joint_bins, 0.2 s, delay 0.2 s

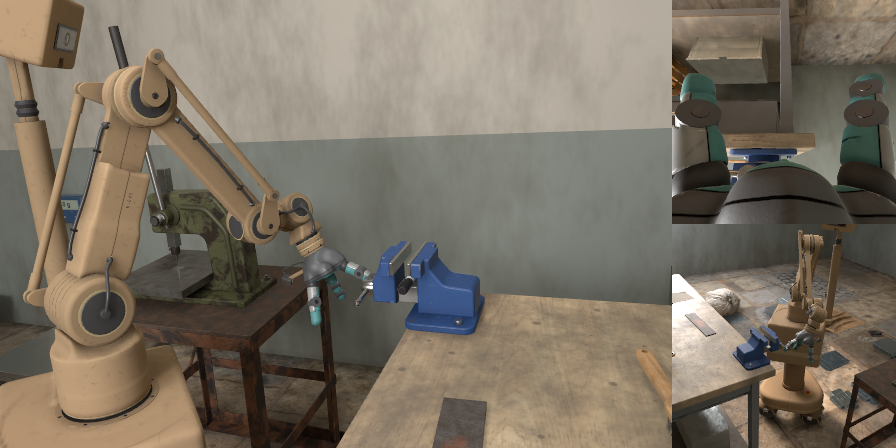R joints -19 23 143 -26 78 8, 525 76 895, 34 -34 -88, 93 28 24, 133, tips 0 -80 120, 70 40 120, -76 44 115. Torso joints 25. Camera 76 -1002 1361, 37 89 -25, 91 -40 -7

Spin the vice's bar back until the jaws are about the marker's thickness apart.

139 107 129 130 123 118 255 128 128 128 128 128 128 127 129 127 128
